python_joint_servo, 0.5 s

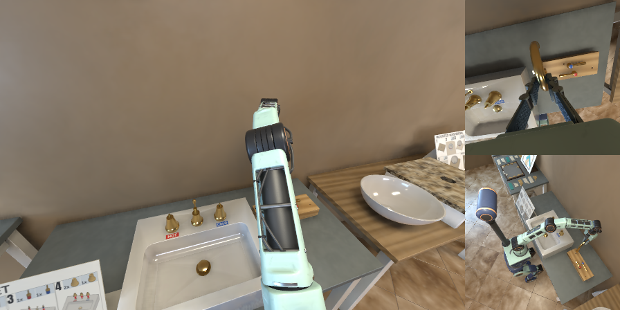R joints 10 50 -25 48 18 86 -33, 623 -228 301, -4 -1 -100, 7 -100 1, 21. Torso joints 321. Base. Camera 7 109 762, 83 -24 -51, -28 -96 0
arm.servo_j([0.175, 0.881, -0.443, 0.839, 0.312, 1.507, -0.573])
arm.gripper.move(0.021)
torso.move(0.321)
base.move(0.000, 0.000, 0.000)

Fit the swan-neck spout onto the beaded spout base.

arm.servo_j([0.053, 0.697, -0.304, 0.977, 0.167, 1.496, -1.141])
arm.gripper.move(0.000)
